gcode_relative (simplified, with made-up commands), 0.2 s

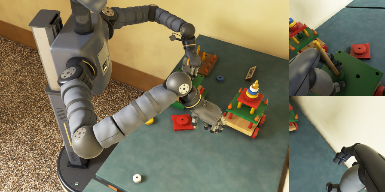R 559 -351 328, 0 0 -100, 100 0 0, 48, tips 15 16 124, 23 78 125, 6 79 125, -10 40 66, -21 39 59. L 491 106 140, -20 -25 -95, -66 75 -6, 20, tips 14 -29 124, 23 -64 125, 7 -63 125, -10 -43 56, -22 -42 51. Base. Camera 447 -990 1101, -10 69 -71, 99 15 0

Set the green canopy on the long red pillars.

T1 G91 G1 X0.0 Y0.0 Z0.0 A0.0 B0.0 C0.0 S48.0
T2 G91 G1 X0.0 Y-0.6 Z-0.1 A0.0 B0.0 C0.0 S5.9
T2 M100 (thumb) -1.4 20.5 7.0
T2 M100 (index) 1.6 -9.8 3.4
T2 M100 (middle) 0.6 -10.5 4.5
